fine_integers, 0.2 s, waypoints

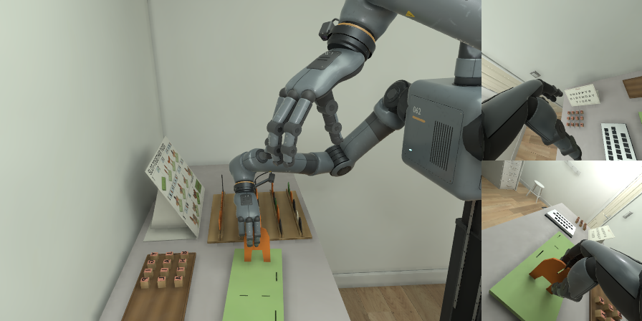R 569 -120 102, 1 6 -100, 7 100 6, 27, tips 17 25 124, 25 68 125, 6 68 125, -13 40 67. L 539 333 533, 0 0 -100, -91 -42 0, 96, tips 17 13 122, 29 -106 123, 6 -107 125, -18 -107 121. Base. Camera 686 844 701, -9 -94 -34, -99 11 -4
56926,-11974,10225,1081,31269,960,2663,1691,2514,12392,2545,6823,12477,560,6830,12475,-1310,4015,6664,53937,33279,53286,26468,-16899,-13,9600,1687,1264,12196,2906,-10597,12349,560,-10689,12459,-1799,-10703,12099,0,0,0

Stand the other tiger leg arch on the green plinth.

56927,-11996,12001,1209,31171,1024,2733,1703,2486,12382,2575,6882,12477,560,6839,12472,-1300,4021,6684,53904,33274,53307,26384,-17093,-90,9600,1684,1264,12196,2906,-10597,12349,560,-10689,12459,-1799,-10703,12099,1,0,0
